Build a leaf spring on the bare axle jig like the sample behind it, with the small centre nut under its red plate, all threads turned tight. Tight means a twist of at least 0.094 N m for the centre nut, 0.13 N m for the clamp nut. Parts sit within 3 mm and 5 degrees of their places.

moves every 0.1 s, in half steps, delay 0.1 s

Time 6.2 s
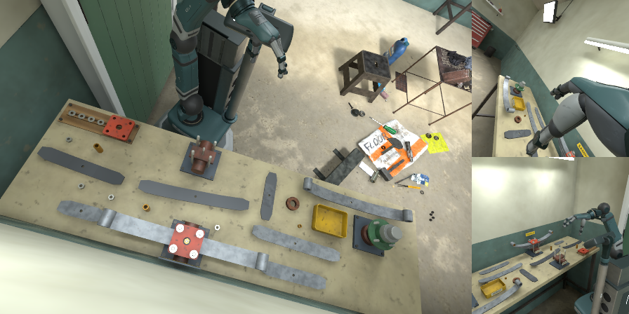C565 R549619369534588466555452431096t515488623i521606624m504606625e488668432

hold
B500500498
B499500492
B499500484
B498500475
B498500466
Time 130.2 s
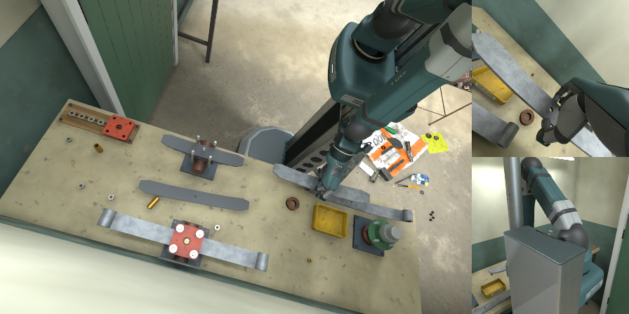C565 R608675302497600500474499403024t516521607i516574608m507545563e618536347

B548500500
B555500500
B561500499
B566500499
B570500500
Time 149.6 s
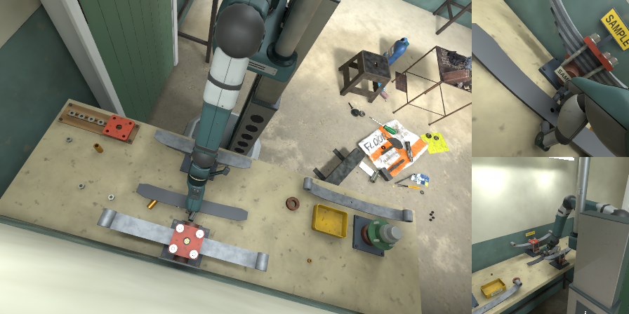C565 R509717289495600501481500402030t516516607i516578608m506544574e521582349

Rt501500500i500499500
Rt501508498i501492497m500500499
Rt501516496i503485494m500500497
R500496502t502522493i504480491
R500490500m500500497
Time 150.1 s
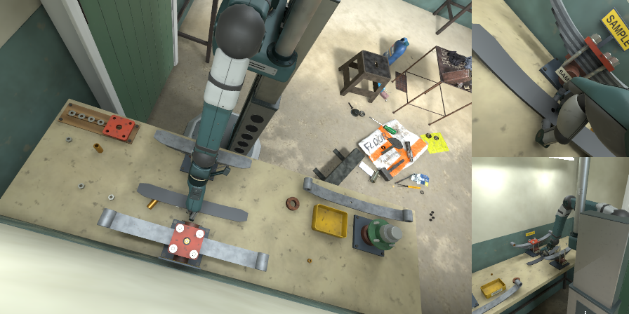C565 R510717289496600501481500402024t516520606i517574607m507544572e522582349

R500482500i503480492m500500497
R500474498m500500497
R500470500m500500497
R500470500
R500478500t501521492m500500497
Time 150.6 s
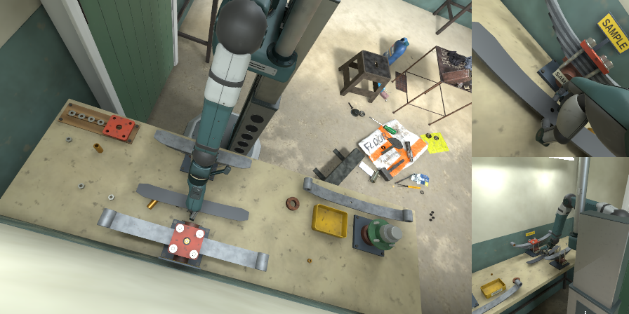C565 R510714289495600501481500402023t517521607i517574607m507544568e522579350

hold
Rm500500497
hold
hold
R500502500m500501499
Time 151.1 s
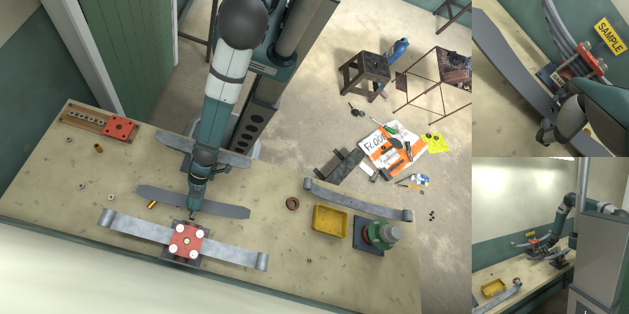C565 R509712289496600501481500402023t516521607i517574607m507544564e522577350

R500512500
R500516502
R500520502t501516495i502484494
R500516502t501506499i501494499
R500510502t500499500i500501500
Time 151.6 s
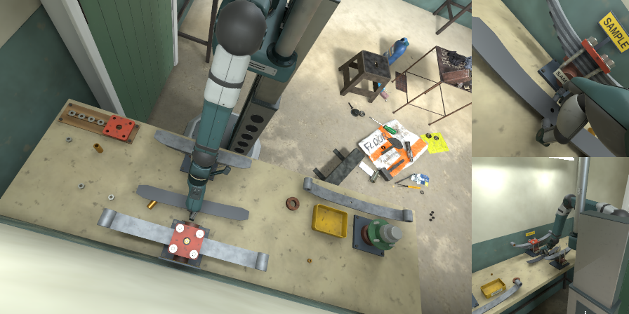C565 R509716289495600501481500402024t516521607i517574607m507545563e522581349

Rt498497500i500503500
Rt499496500i500504501
hold
hold
Ri499502501
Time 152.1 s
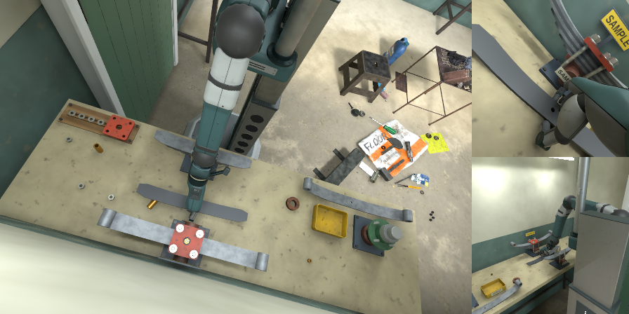C565 R509717289495600501481500402030t515516607i517577608m507545563e522582349

Ri499502501
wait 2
R498504498t501504499i500496500m500499512
hold
Ri501495500
R498502502t500503499i500497499m500500502
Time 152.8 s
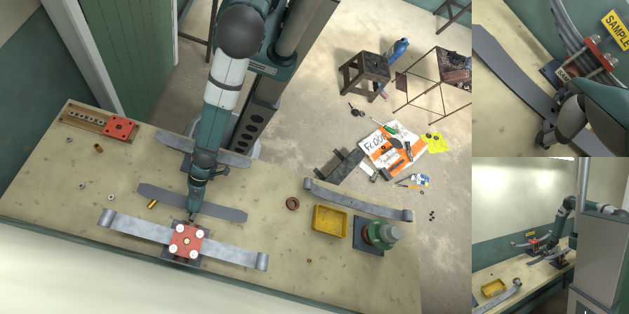C565 R509717288495600500481500402027t516518607i516576608m507543572e522583349

Rt501512497i502489496m500500498
Rt501519495i503482493m500500497
R500496502t502521494i504480492m500500497
R500490500t502521494m500500497
R500482500t502521493i503480492m500500497
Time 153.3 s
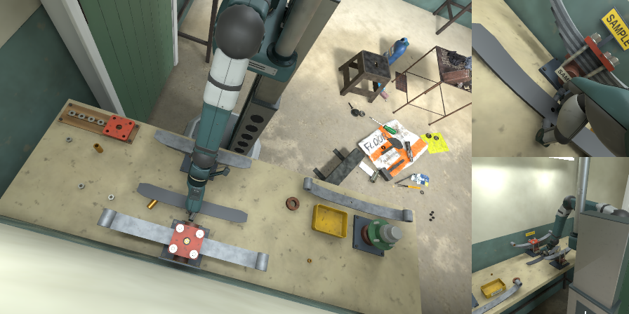C565 R509717289495600501481500402023t517520606i517574607m507543571e521582349

R500474500m500500497
R500472500m500500497
R502470500
Rm500500497
hold
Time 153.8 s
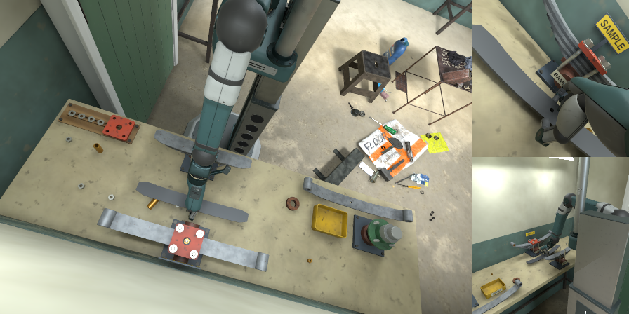C565 R509713289495600501481500402023t517520607i516574607m507544567e522578350

R500494500
Rm500501498
hold
hold
R500486500
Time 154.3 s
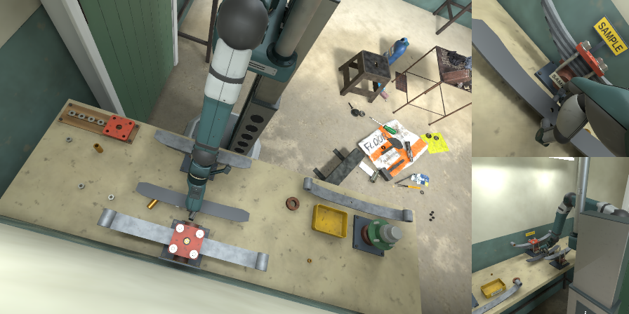C565 R509712289495600501481500402024t517520607i516574607m507544563e522578350

R500476502
R502458506
R504444512
R508430518
R512422528500502498500
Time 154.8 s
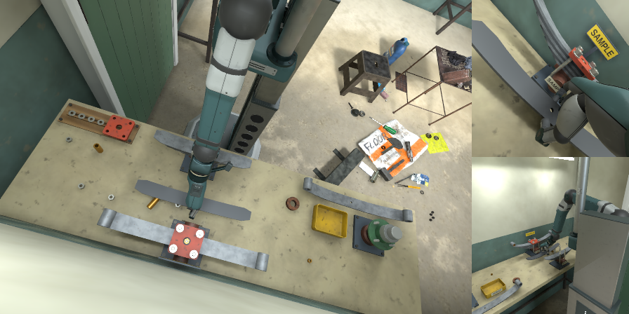C565 R509705290495600501481500402024t517520607i516574607m507545563e522571352

R515418534
R515418536
R517420536500500498500
R519426540
R523442554500502498500
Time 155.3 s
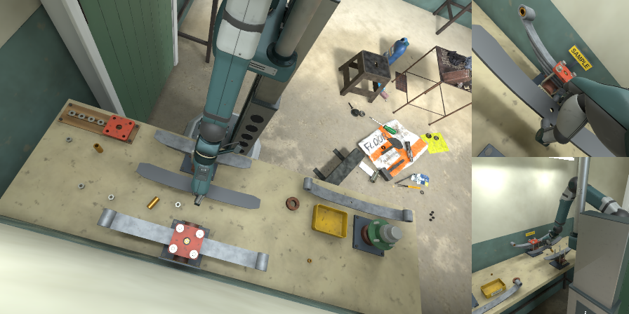C565 R513686297497600500480500402024t517520607i516574607m507545563e525552359

R527462566500502496500
R531478573500502496500
R531484573
R529484567500500498500
R525484558500502496500
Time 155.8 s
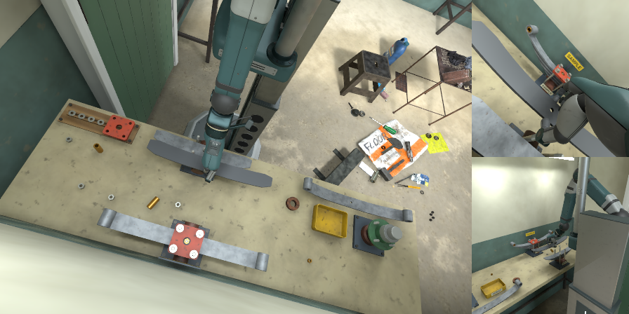C565 R520677314499600500479499402024t517520607i516574607m507545563e528540367

R519486542
R510490526
R504492512
R502494504
Rt501521491
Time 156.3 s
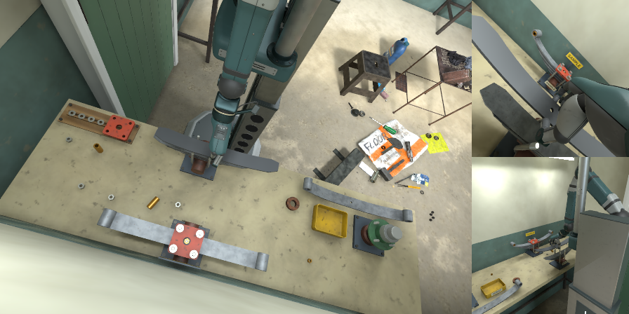C565 R524675323501600499478500402024t517520607i516574607m507545563e530536370

hold
hold
hold
hold
hold
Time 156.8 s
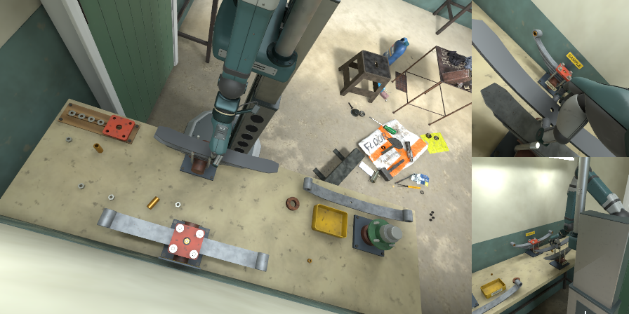C565 R524675323501600500478500402023t517521606i516574608m507545563e530536370

hold
R498494502498500502500
R494494504496500502500
R492494504496500502500
R492496504t500520493
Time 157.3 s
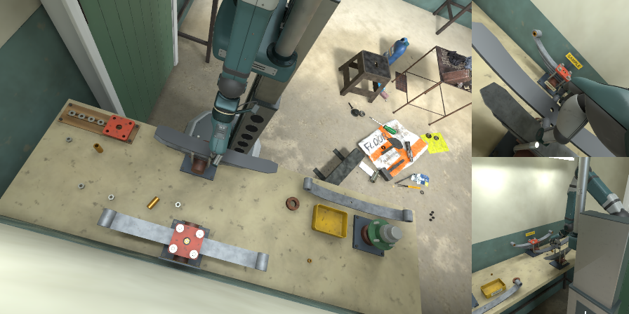C565 R523675323500600498478498402023t517521606i516574608m507545563e529536370

R496494502498500502500
hold
R500494500
hold
B501500500
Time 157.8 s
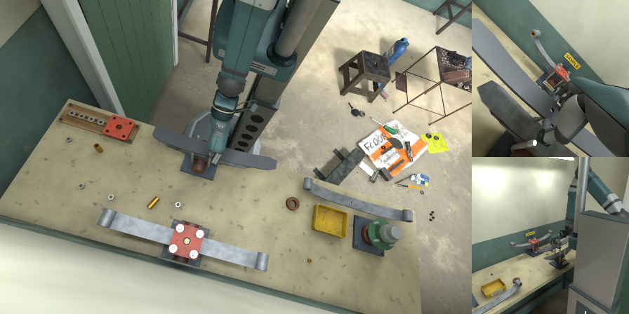C565 R522675324499600497478497402023t515521607i516574608m507545563e529536370

B509500500
B521500500
B529500501
B526500501
hold
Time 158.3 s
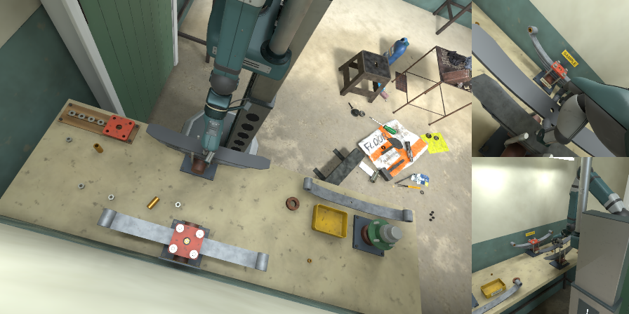C565 R515675325499600497478497402023t515521607i516574608m507545563e522537372

hold
hold
hold
hold
hold
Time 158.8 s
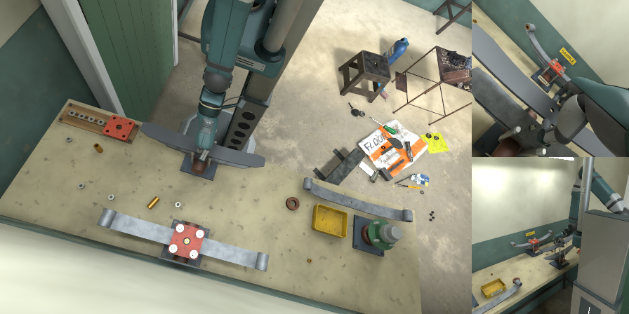C565 R513675326499600497479497402023t515521607i516574608m507545563e519537372

hold
hold
hold
Rt503521492
hold
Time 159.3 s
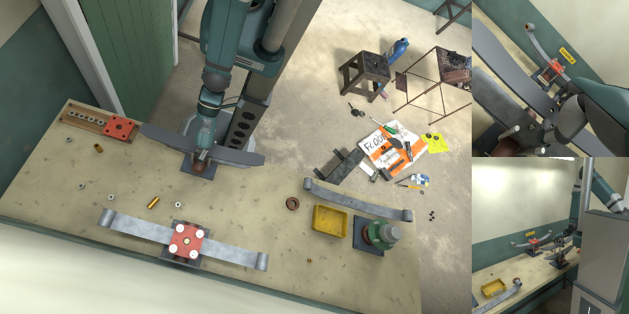C565 R513675326499600497479497402023t515521607i516574608m507545563e519537372

hold
hold
hold
hold
R502498508
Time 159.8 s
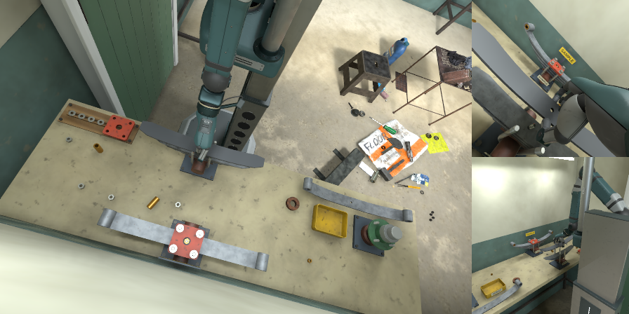C565 R513675326499600497479497402024t516521607i516574608m507545563e519537372

R504504514500502498500
R504514522500504496500
R506520526500504496500
R504526522
R502526510
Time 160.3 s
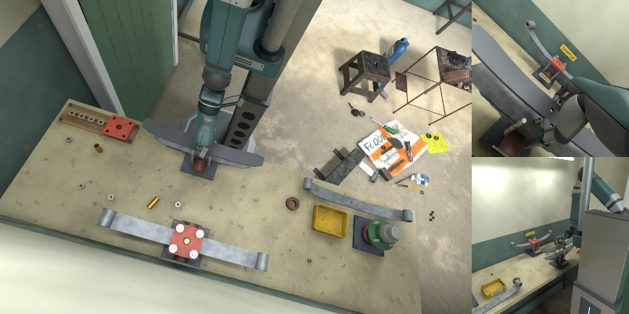C565 R514678330501600497476497403024t516521607i516574608m507545563e519539370

R500526502
R500524502
R500524502
R500524502
R500522500
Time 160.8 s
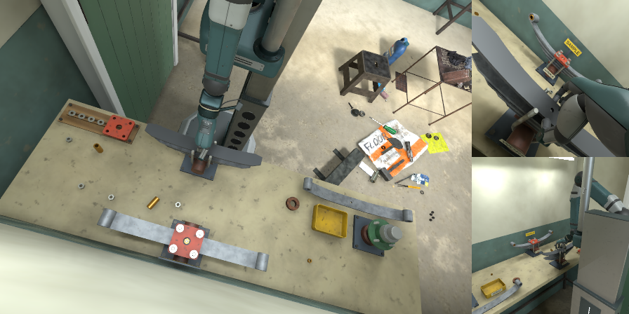C565 R514686331501600497476498403023t516521607i516574608m507545563e517546365

R500514500500500500500
R500506502
hold
hold
R500500502t501511497i502489497
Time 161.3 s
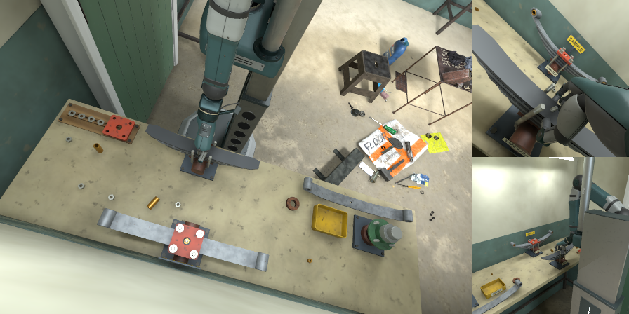C565 R514690331501600497476498403023t516521607i516574608m507545563e517550362

Rt500500501i500499500
Rt500498500i500502500
Rt499496500i499503499
Rt497495501i499504500m500499503
Rt499495501m500500506
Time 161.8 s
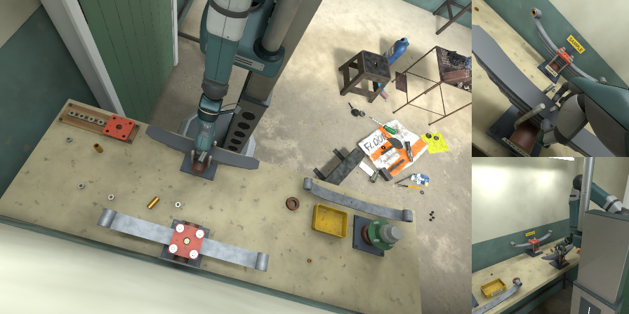C565 R514690331501600497476498403027t516519607i516577608m507545563e517550362

Rt501498501i500501500m500499507
Ri500499500m500500506
R500492500m500500505
R500480500m500500502
R502456500t500495508i500506512m500500502
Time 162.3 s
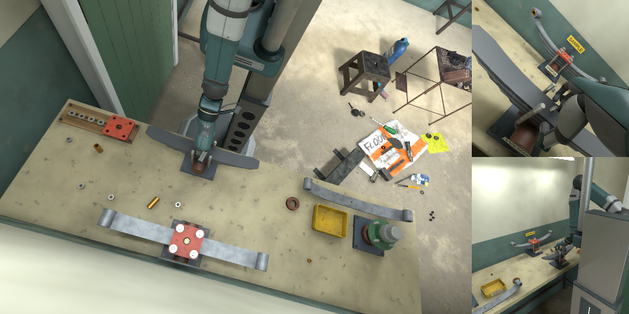C565 R514690331501600497476498403032t515515608i516579608m507544572e517550363

R508428504500500498500t500492512
R518412508500502496500
R534412513502502492500i500503502
R538428513502502492500t499499501
R530450511502500494500t500499500
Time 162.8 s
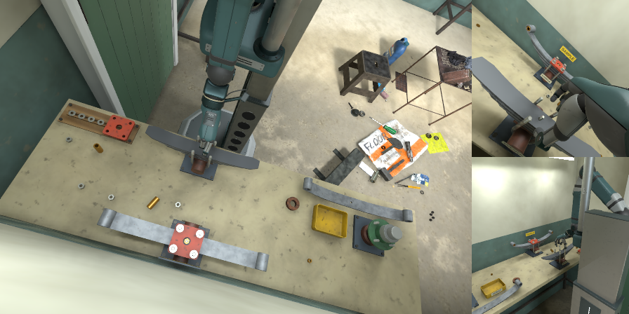C565 R517673333504600497475498403043t515507620i515586621m507544574e521534375

R518472506
hold
hold
hold
hold
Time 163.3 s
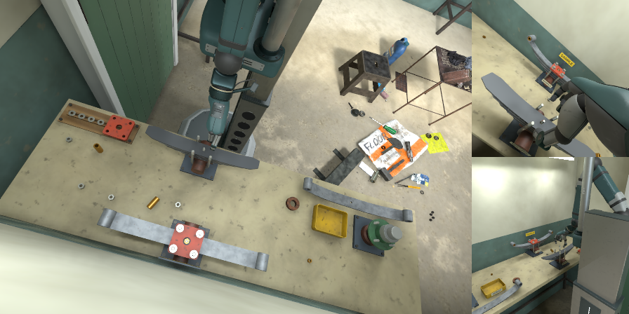C565 R522666334507600498475500403045t516506620i515587621m507544574e525527382

hold
B495500500
B486500500
B474500500
B464500500
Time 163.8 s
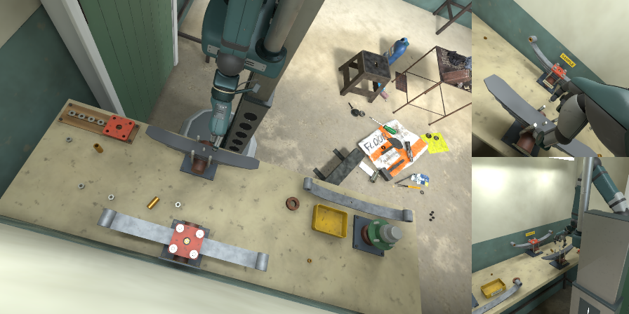C565 R525666333507600498475500403045t516506620i515587621m507544574e527527381

B455500500
B447500500
B440500500
B435500500
B431500500
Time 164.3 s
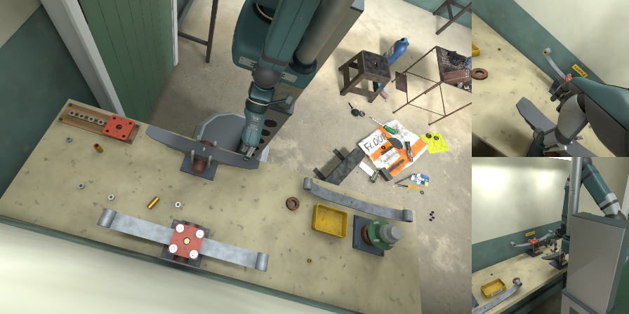C565 R551666327507600498475500403045t516506620i515587621m507544574e550527375

B428500500
B428500500
B430500500
B433500500
B437500500
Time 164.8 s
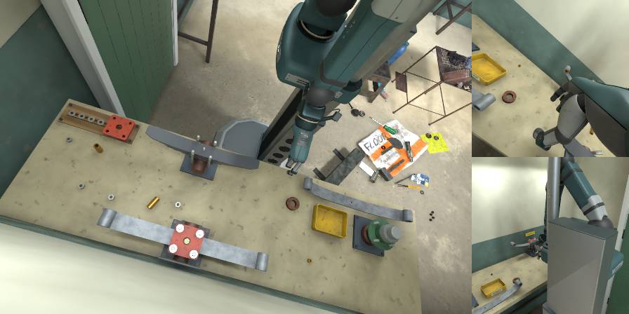C565 R586666318507600498475500403045t516506620i515587621m507544574e585527366

B443500500
B451500500
B460500500
B469500500
B480500500
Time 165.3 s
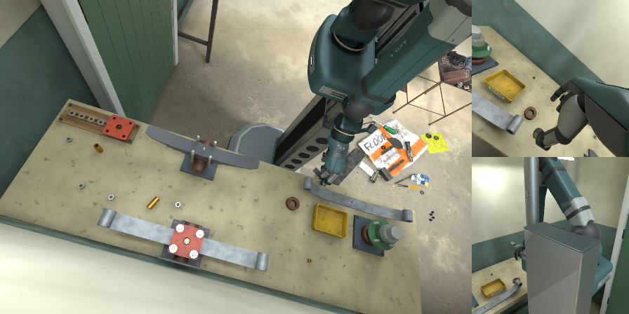C565 R612666311507600498475500403045t516506620i515587621m507544574e612527359

B491500500
hold
hold
hold
hold
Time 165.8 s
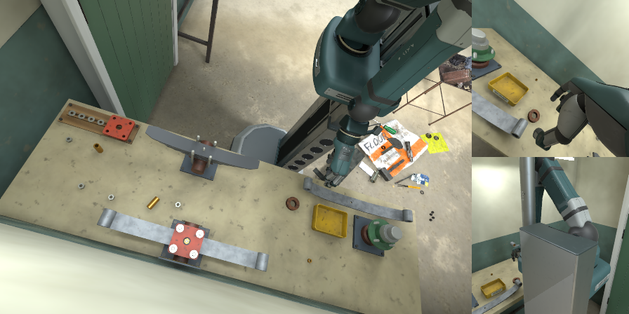C565 R615666310507600498475500403045t516506620i515587621m507544574e618527358

hold
hold
R500512502
R502528502
R502552502
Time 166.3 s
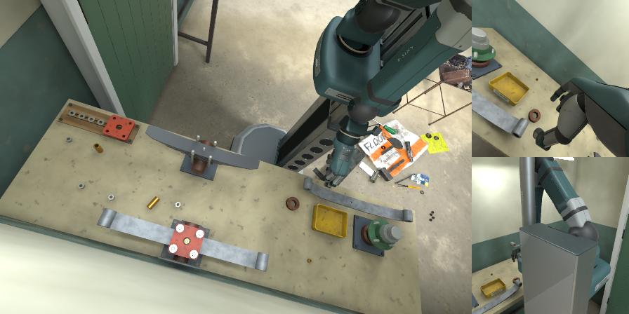C565 R615667311507600498475500403045t516506620i515587621m507544574e617528357

R500572502500500500500
R500584502
R502582504
R502562504
R500540504
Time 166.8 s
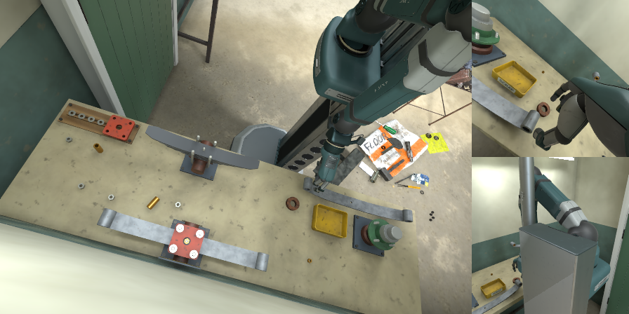C565 R615686311507600498475500403045t516506620i515588621m507544574e615544342

R500518502
hold
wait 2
Rt500500501i500501501
Rt500496503i499505503
Rt502491504i500511504
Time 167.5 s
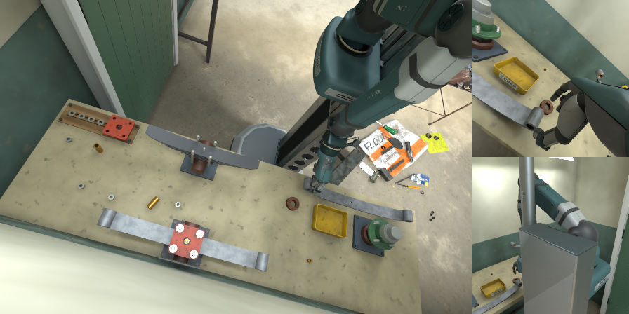C565 R615690311507600498475500403045t515506620i515589622m507544574e615549338

Rt500486503i500514502
Rt500487501i501508501
Rt499491499i500505499
Rt499496499i500502499
hold
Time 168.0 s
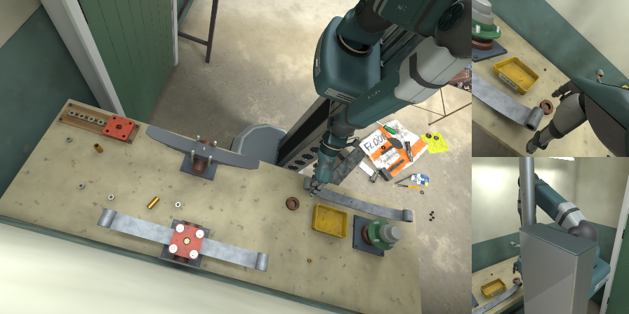C565 R615690311507600498475500403071t516488623i515604624m507544574e615549338

hold
R500508500t500512501i500484501
R500514500i500482502
R502518498t500513501i500485501
R502520500t500512500
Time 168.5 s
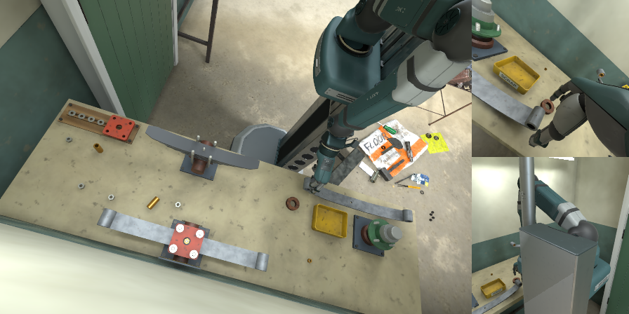C565 R615691311507600498475500403053t515499624i515589625m507544574e615551338

R502520500t500504500i500496500
R502520498t500515500i501484499m500500498
R502520500t500504500i500496500m499500500
R502520500500500500500t501518498i501487498m500500498
R502520500t500497500i500508500m500500501
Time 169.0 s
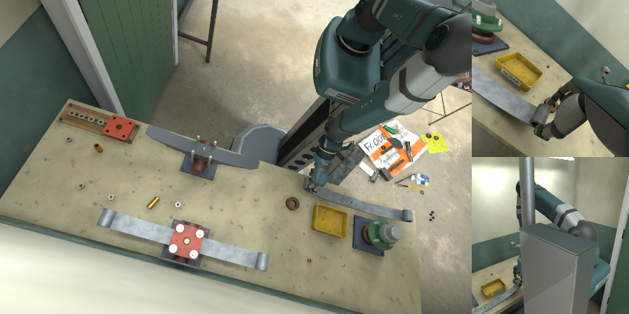C565 R616697311507600498476500403033t515513625i515577625m506544573e614556335

R502518500t500501500i500501500
R500518502t500505500i500493500
R500516500t501522496i502475496m500500498
R500510500t500504500i500498500m500500501
Rt500502500i500499500m500500501
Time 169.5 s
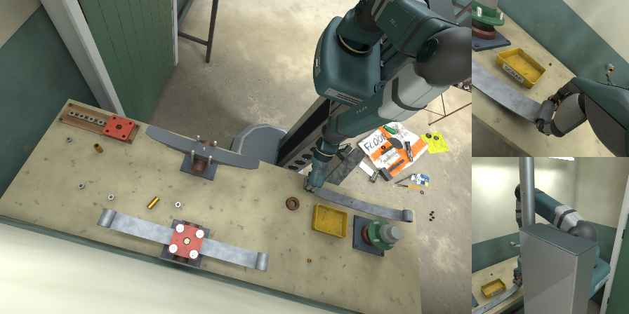C565 R616702311507600498476500403017t516524624i516567624m506544573e614561332

Rt500515497i501487497m500500499
Rt502530490i503471489m500500497
Rt503534487i505468486m500500497
Rt503534486i506469487m500500497
R500498500i505472489m500500497
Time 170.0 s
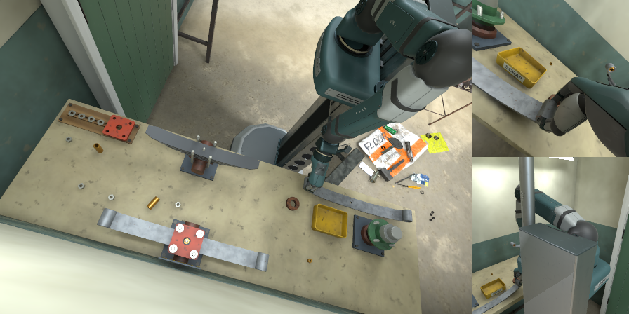C565 R616702311507600498476500403011t516528623i516563622m506544571e614562332

Rm500500497
Rm500500497
R504496500
Rm500500497
hold
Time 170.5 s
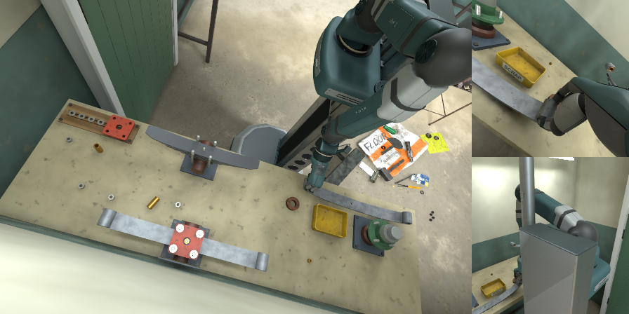C565 R616702311508600499475501403010t517528623i516563622m507544566e614561332

hold
Rm500501498
hold
hold
hold
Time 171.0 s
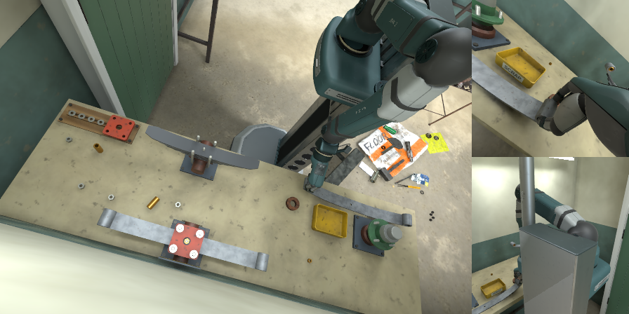C565 R616701311508600499475501403011t518528623i516563622m507545563e614561332

hold
hold
R504490500
R504482500
R502474502
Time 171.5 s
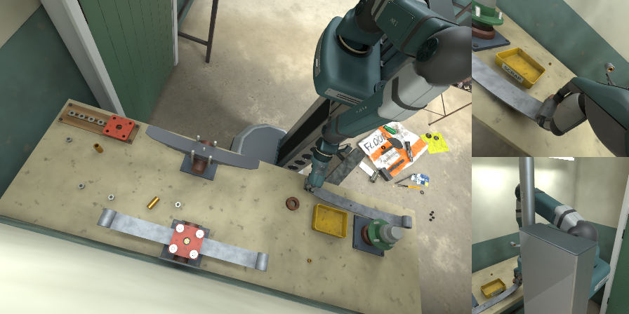C565 R616700311508600499475501403011t518528623i516563622m507545563e614561332

R498468502
R488454504498498504500t499533486
R480440506500498506500
R472426508500500506500
R466416511500500506500
